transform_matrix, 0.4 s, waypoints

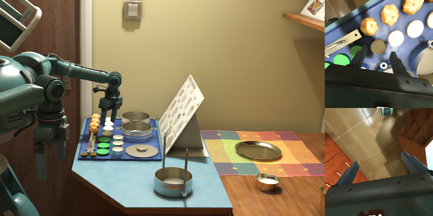R 332 -259 274, 1 1 -100, 0 100 1, 110. L 219 632 79, -16 7 -98, 42 91 0, 59. Base. Camera 786 -1288 797, -15 94 -31, 98 18 5
right matrix: -1.000 -0.001 0.006 0.332 -0.001 1.000 0.007 -0.259 -0.006 0.007 -1.000 0.274; gripper: 0.110
left matrix: -0.894 0.417 -0.164 0.219 0.411 0.909 0.073 0.632 0.179 -0.002 -0.984 0.079; gripper: 0.059
base: 0.000 0.000 0.000

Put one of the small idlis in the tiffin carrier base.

left matrix: -0.896 0.412 -0.166 0.220 0.405 0.911 0.077 0.632 0.182 0.002 -0.983 0.020
